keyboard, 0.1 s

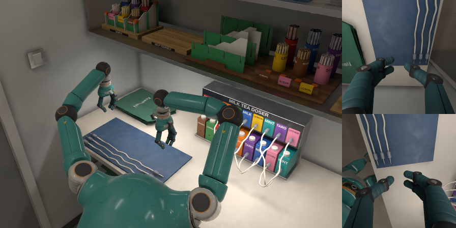R -25 873 1078, 6 100 -4, 69 -2 72, 20, tips 0 -19 146, 12 18 146, -12 18 147. L -339 872 1380, -3 100 6, -70 3 -71, 21, tips 0 20 145, 12 -18 147, -12 -18 147. Base. Camera 1060, 0 55 83, 100 0 0

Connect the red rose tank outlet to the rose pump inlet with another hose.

R> x1 L> x1 B -5 6 1.7
